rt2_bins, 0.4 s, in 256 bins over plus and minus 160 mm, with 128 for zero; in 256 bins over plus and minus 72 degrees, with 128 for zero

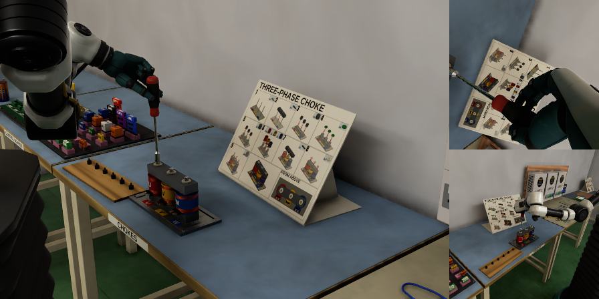R 569 -347 280, -46 -72 -51, 89 -38 -27, 24, tips 17 24 124, 24 65 125, 7 61 125, -10 43 56, -22 42 51. Base. Camera -828 -347 663, 93 -11 -35, -13 -99 -1

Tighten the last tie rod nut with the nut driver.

0 128 128 128 128 128 142 230 127 128 128 128 128 128 128 128 128 128 128 128 128 128 128 128 128 128
